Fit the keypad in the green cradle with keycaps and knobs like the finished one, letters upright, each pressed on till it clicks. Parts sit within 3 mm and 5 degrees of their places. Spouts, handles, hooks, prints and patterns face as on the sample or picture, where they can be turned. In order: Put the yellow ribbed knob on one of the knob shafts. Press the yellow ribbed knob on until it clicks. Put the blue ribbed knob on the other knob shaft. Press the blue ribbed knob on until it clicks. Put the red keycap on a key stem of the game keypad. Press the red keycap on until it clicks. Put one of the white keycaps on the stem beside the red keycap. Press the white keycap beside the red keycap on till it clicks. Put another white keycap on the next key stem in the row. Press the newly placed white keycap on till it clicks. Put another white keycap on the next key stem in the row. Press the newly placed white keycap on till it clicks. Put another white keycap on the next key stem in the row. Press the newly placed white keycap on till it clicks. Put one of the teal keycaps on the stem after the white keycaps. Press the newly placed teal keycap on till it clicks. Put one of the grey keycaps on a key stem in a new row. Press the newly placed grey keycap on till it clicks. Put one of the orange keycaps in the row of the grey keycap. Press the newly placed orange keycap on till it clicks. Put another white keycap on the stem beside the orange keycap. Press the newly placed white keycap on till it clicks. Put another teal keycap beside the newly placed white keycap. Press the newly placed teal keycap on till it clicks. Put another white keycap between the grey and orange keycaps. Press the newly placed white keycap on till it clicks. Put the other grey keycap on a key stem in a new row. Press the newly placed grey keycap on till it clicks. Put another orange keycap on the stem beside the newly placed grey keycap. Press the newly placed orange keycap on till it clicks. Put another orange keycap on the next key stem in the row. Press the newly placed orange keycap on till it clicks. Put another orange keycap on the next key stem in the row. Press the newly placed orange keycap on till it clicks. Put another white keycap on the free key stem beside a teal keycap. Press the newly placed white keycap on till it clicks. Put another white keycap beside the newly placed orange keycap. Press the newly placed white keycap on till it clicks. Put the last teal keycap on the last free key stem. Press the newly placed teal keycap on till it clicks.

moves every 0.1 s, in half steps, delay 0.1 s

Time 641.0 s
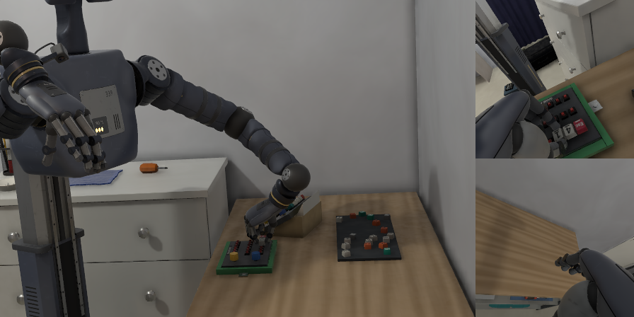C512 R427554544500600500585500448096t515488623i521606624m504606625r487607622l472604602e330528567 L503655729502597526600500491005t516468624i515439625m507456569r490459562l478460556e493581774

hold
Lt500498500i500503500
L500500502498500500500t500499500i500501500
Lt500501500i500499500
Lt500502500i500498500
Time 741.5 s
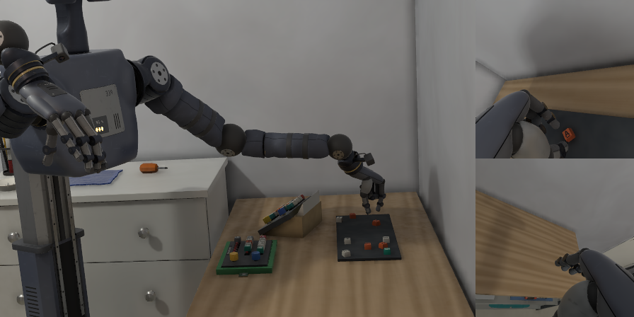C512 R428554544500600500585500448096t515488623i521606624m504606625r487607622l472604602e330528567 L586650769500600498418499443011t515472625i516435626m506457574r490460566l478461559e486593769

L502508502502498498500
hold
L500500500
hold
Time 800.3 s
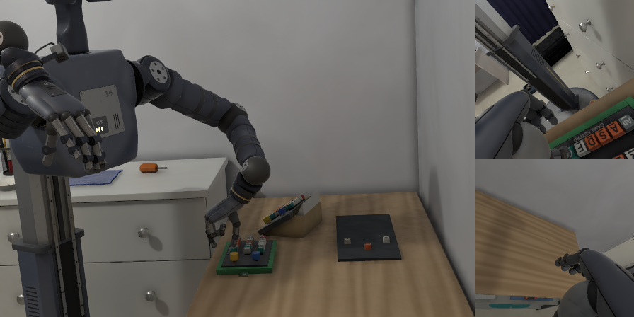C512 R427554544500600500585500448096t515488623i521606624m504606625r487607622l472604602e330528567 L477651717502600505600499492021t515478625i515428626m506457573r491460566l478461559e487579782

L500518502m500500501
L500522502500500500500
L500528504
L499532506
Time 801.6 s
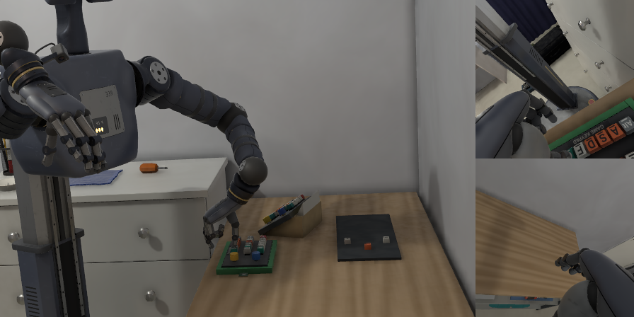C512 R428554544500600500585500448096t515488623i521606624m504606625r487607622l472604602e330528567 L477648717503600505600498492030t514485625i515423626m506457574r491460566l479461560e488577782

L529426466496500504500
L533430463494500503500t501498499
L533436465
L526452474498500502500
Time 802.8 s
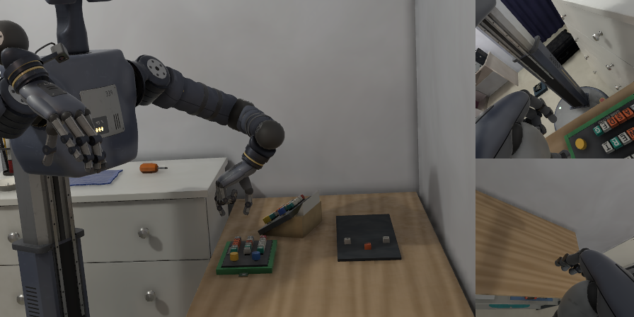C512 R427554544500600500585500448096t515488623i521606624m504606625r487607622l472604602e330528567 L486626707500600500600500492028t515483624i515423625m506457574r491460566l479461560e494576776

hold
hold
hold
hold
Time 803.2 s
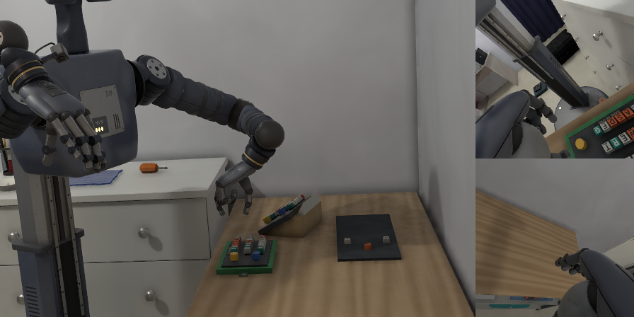C512 R427554544500600500585500448096t515488623i521606624m504606625r487607622l472604602e330528567 L486626707500600500600500492028t515483624i515423625m506457574r491460566l479461560e494576776

done
